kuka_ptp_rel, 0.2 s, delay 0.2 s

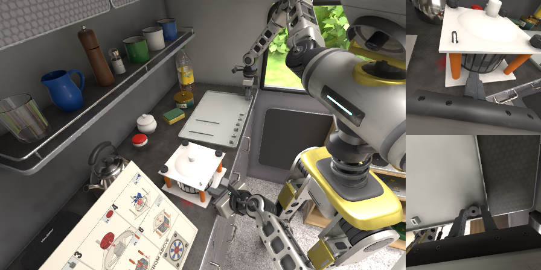R joints 42 121 -107 97 122 -33 -15, 54 -617 886, 0 0 -100, -52 -86 0, 33. L joints 48 27 -95 108 -4 -36 60, 379 -91 880, 48 -72 -50, -83 -55 -1, 0. Torso joints 478. Base. Camera 441 306 1491, -10 -74 -66, -98 20 -8

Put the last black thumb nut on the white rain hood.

R: PTP_REL {A1 -0.03, A2 -0.06, A3 0.00, A4 0.01, A5 -0.02, A6 0.05, A7 0.06}
